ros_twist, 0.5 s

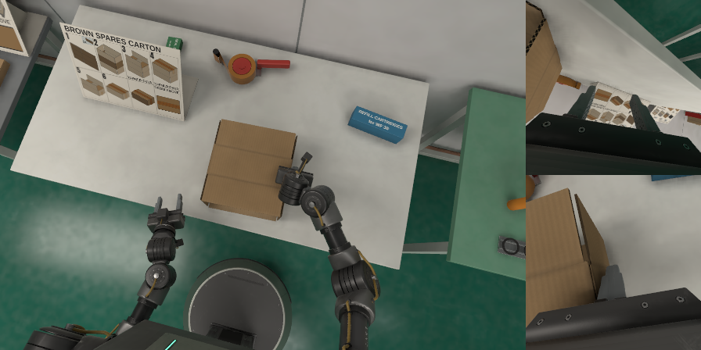R 630 -88 137, 49 0 -87, 0 -100 0, 0. L 435 311 80, 79 27 -54, -38 92 -8, 61. Base. Camera 345 -49 1271, 21 5 -98, 24 -97 0

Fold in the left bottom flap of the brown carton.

right_twist: {linear: {x: 0.000, y: 0.000, z: 0.000}, angular: {x: 0.00, y: 0.00, z: 0.00}}
right_gripper: {position: 0.000}
left_twist: {linear: {x: -0.013, y: -0.017, z: 0.001}, angular: {x: 0.66, y: 0.13, z: -0.23}}
left_gripper: {position: 0.061}
cmd_vel: {linear: {x: 0.000, y: 0.000}, angular: {z: 0.000}}
